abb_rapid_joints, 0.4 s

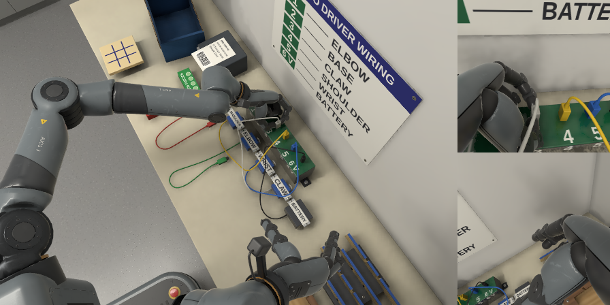R joints 53 26 -32 132 28 -115 126, 524 -4 325, 35 65 -68, 74 -64 -23, 96, tips 17 -13 122, 29 106 124, 6 107 125, -18 107 121. L joints 50 76 -62 92 88 -28 51, 682 300 68, 7 -60 -80, -97 -21 7, 1, tips 16 -34 107, 25 -58 109, 6 -45 64, -14 -43 56. Torso joints 592. Camera 399 -62 949, 13 37 -92, 88 -47 -6
T_ROB_R: MoveAbsJ [52.6,26.0,-32.0,131.7,27.8,-115.4,126.3], vmax, fine, tool0;
T_ROB_R: g_MoveTo 96.0;
T_ROB_R: Set_thumb [16.8,-12.7,121.9];
T_ROB_R: Set_index [29.1,105.9,123.5];
T_ROB_R: Set_middle [5.6,107.0,124.6];
T_ROB_R: Set_ring [-18.0,106.8,121.1];
T_ROB_L: MoveAbsJ [50.0,75.6,-62.2,91.8,88.1,-28.1,51.2], vmax, fine, tool0;
T_ROB_L: g_MoveTo 0.6;
T_ROB_L: Set_thumb [16.2,-34.3,107.3];
T_ROB_L: Set_index [25.0,-58.3,109.4];
T_ROB_L: Set_middle [5.6,-44.6,63.6];
T_ROB_L: Set_ring [-13.5,-42.6,56.4];
Set_torso [591.9];

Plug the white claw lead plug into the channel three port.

T_ROB_R: MoveAbsJ [52.6,26.0,-32.0,131.7,27.7,-115.4,126.3], vmax, fine, tool0;
T_ROB_L: MoveAbsJ [49.7,75.5,-62.3,91.8,88.0,-27.9,51.2], vmax, fine, tool0;
T_ROB_L: g_MoveTo 4.6;
T_ROB_L: Set_thumb [16.3,-32.1,107.4];
T_ROB_L: Set_index [25.0,-61.3,109.7];
T_ROB_L: Set_middle [5.6,-45.3,62.8];
T_ROB_L: Set_ring [-13.5,-43.3,55.8];
